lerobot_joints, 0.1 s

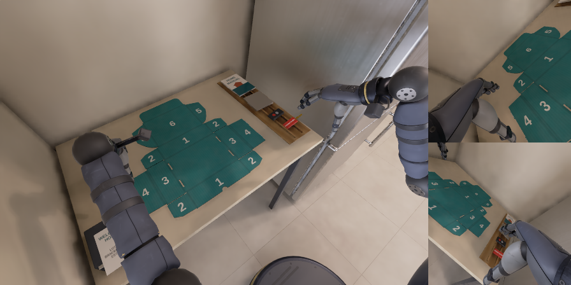R joints 14 22 1 135 25 -100 11, 470 -240 1016, 14 2 -99, 98 14 14, 96, tips 15 -12 123, 21 106 124, 4 106 125, -13 107 122, -28 104 102. L joints 52 19 -15 57 29 -74 -7, 719 298 939, -7 1 -100, -99 15 7, 96, tips 15 12 123, 21 -106 124, 4 -106 125, -13 -107 122, -28 -104 102. Torso joints 746. Base. Camera 291 271 1474, 50 -35 -79, -59 -81 -2
{"right_j1.pos": 13.9, "right_j2.pos": 21.7, "right_j3.pos": 0.5, "right_j4.pos": 135.0, "right_j5.pos": 24.9, "right_j6.pos": -100.4, "right_j7.pos": 10.5, "right_grip.pos": 100, "right_thumb_x.pos": 14.9, "right_thumb_y.pos": -12.1, "right_thumb_z.pos": 123.1, "right_index_x.pos": 21.1, "right_index_y.pos": 105.7, "right_index_z.pos": 124.2, "right_middle_x.pos": 4.0, "right_middle_y.pos": 106.3, "right_middle_z.pos": 125.3, "right_ring_x.pos": -12.5, "right_ring_y.pos": 106.7, "right_ring_z.pos": 121.6, "right_little_x.pos": -28.1, "right_little_y.pos": 104.4, "right_little_z.pos": 102.2, "left_j1.pos": 52.4, "left_j2.pos": 19.0, "left_j3.pos": -15.1, "left_j4.pos": 57.1, "left_j5.pos": 28.7, "left_j6.pos": -73.9, "left_j7.pos": -7.2, "left_grip.pos": 100, "left_thumb_x.pos": 15.1, "left_thumb_y.pos": 12.0, "left_thumb_z.pos": 123.1, "left_index_x.pos": 21.1, "left_index_y.pos": -105.7, "left_index_z.pos": 124.2, "left_middle_x.pos": 4.0, "left_middle_y.pos": -106.2, "left_middle_z.pos": 125.3, "left_ring_x.pos": -12.5, "left_ring_y.pos": -106.9, "left_ring_z.pos": 121.5, "left_little_x.pos": -28.1, "left_little_y.pos": -104.4, "left_little_z.pos": 102.2, "t1.pos": 745.5, "forward.pos": 0.0, "left.pos": 0.0, "turn_left.pos": 0.0}

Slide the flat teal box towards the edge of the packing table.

{"right_j1.pos": 14.0, "right_j2.pos": 21.8, "right_j3.pos": 0.5, "right_j4.pos": 135.2, "right_j5.pos": 24.9, "right_j6.pos": -100.6, "right_j7.pos": 10.6, "right_grip.pos": 100, "right_thumb_x.pos": 14.9, "right_thumb_y.pos": -12.0, "right_thumb_z.pos": 123.1, "right_index_x.pos": 21.1, "right_index_y.pos": 105.6, "right_index_z.pos": 124.3, "right_middle_x.pos": 3.9, "right_middle_y.pos": 106.3, "right_middle_z.pos": 125.3, "right_ring_x.pos": -12.6, "right_ring_y.pos": 106.7, "right_ring_z.pos": 121.6, "right_little_x.pos": -28.2, "right_little_y.pos": 104.3, "right_little_z.pos": 102.2, "left_j1.pos": 52.5, "left_j2.pos": 18.9, "left_j3.pos": -14.9, "left_j4.pos": 57.0, "left_j5.pos": 28.5, "left_j6.pos": -74.0, "left_j7.pos": -7.2, "left_grip.pos": 100, "left_thumb_x.pos": 15.0, "left_thumb_y.pos": 12.0, "left_thumb_z.pos": 123.1, "left_index_x.pos": 21.1, "left_index_y.pos": -105.6, "left_index_z.pos": 124.2, "left_middle_x.pos": 4.0, "left_middle_y.pos": -106.2, "left_middle_z.pos": 125.3, "left_ring_x.pos": -12.6, "left_ring_y.pos": -106.9, "left_ring_z.pos": 121.5, "left_little_x.pos": -28.2, "left_little_y.pos": -104.4, "left_little_z.pos": 102.2, "t1.pos": 719.0, "forward.pos": 0.0, "left.pos": 0.0, "turn_left.pos": 0.0}
